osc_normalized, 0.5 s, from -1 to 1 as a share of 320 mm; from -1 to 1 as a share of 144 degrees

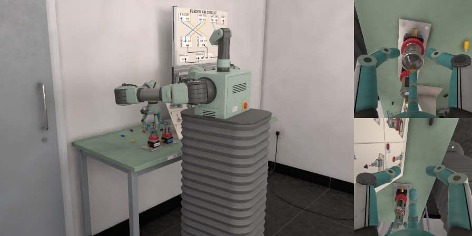R 375 -278 174, 0 0 -100, -86 50 0, 53, tips 0 -34 147, 30 17 147, -30 17 146. L 450 35 118, 0 0 -100, 86 50 0, 55, tips 0 35 146, 31 -18 146, -31 -18 147. Base. Camera -776 1480 632, 57 -79 -23, -81 -59 0

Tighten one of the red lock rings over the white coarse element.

[0.000, 0.000, 0.000, 0.000, 0.000, 0.000, 0.25, 0.000, 0.000, 0.000, 0.000, 0.000, 0.000, 0.000, 0.000, 0.000, -0.001, 0.000, -0.057, 0.000, 0.001, 0.193, 0.02, 0.000, 0.024, 0.000, 0.020, -0.009, 0.000, -0.018, -0.012, -0.001, 0.000, 0.000, 0.000]
